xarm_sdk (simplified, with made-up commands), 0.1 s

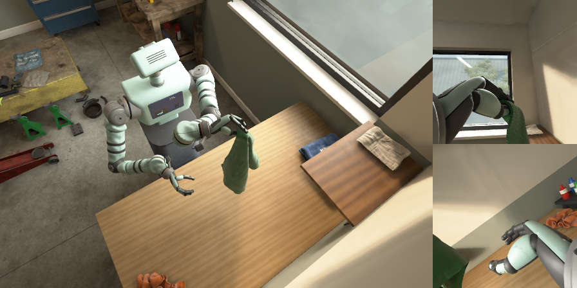R 505 -82 287, 53 84 -14, 85 -53 0, 46, tips 13 10 104, 18 69 105, 3 69 106. L 558 118 682, 67 65 -36, 32 -69 -65, 0, tips 13 -32 105, 19 -43 106, 4 -43 106. Base. Camera 855 -188 1342, -40 27 -88, 51 86 3
right.set_servo_cartesian([504.6, -81.7, 287.3, 179.6, -82.1, 58.1])
right.set_gripper_position(486)
right.move_thumb(12.8, 10.0, 104.3)
right.move_index(17.6, 68.7, 105.2)
right.move_middle(3.2, 68.6, 105.6)
left.set_servo_cartesian([557.5, 118.5, 681.6, -119.2, -42.1, -25.2])
left.set_gripper_position(0)
left.move_thumb(12.7, -31.7, 105.0)
left.move_index(19.1, -42.5, 105.7)
left.move_middle(4.1, -42.8, 105.6)
base.move(0.0, 0.0, 0.0)

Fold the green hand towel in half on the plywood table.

right.set_servo_cartesian([504.5, -82.0, 287.3, 179.6, -82.1, 58.1])
right.move_thumb(12.9, 10.3, 104.3)
right.move_index(17.7, 68.6, 105.2)
left.set_servo_cartesian([557.5, 118.1, 681.7, -119.2, -42.1, -25.3])
left.move_thumb(14.8, -55.3, 94.5)
left.move_index(15.8, -27.6, 98.6)
left.move_middle(4.2, -34.3, 101.0)
base.move(0.2, -0.2, 0.0)
